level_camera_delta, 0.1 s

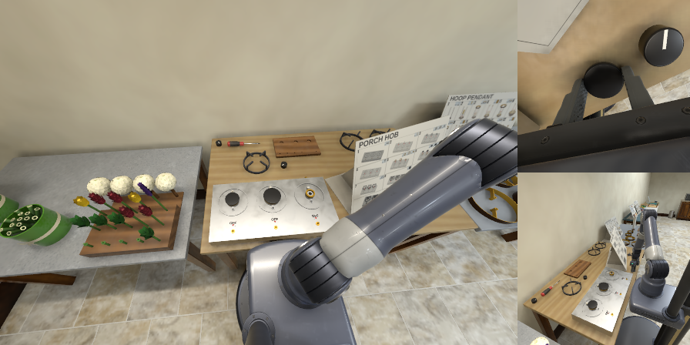R 470 763 259, -1 100 0, 99 1 -17, 46. Base. Camera 778, 0 81 59, 100 0 0

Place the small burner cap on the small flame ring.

R501491500500500500490 B500500500
